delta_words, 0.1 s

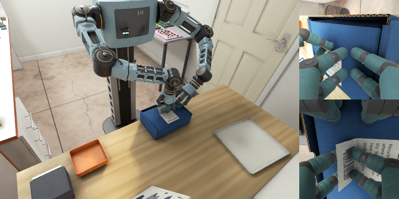R 118 640 653, -5 100 8, 54 10 -83, 3, tips 18 -11 127, 19 8 126, -19 8 126, -19 -11 128. L 185 635 694, -62 69 -37, 58 72 37, 3, tips 19 10 131, 19 -10 131, -19 -10 131, -19 10 131. Base. Camera 1513, 4 66 75, 100 -5 0

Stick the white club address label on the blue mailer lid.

R left 5 down 3 away 9 tipaway 0 open 9t500493501i500508502m500509502r500494501 L down 2 tipaway 0 close 1t500500500i500499500m500500500r500513504 B500500500
